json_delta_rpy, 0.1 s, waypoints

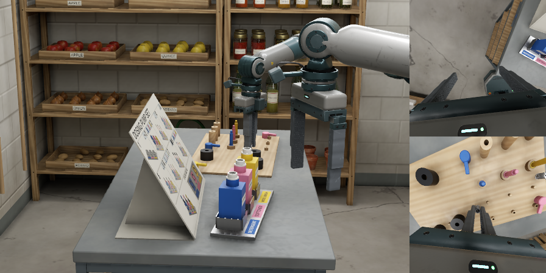R 398 -579 38, 0 0 -100, -85 -53 0, 15. L 674 310 254, 0 0 -100, 0 -100 0, 128. Base. Camera 1323 1401 679, -35 -90 -27, -93 36 0

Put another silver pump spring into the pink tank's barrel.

{"right": {"position": {"x": 0.3, "y": 1.5, "z": 14.7}, "rotation": {"roll": -0.2, "pitch": 0.3, "yaw": 0.0}, "grip": 0.00}, "left": {"position": {"x": -0.1, "y": 0.5, "z": -0.1}, "rotation": {"roll": -0.1, "pitch": -0.1, "yaw": 0.0}}, "base": {"forward": 0.2, "left": 0.7, "turn_left": 0.0}}
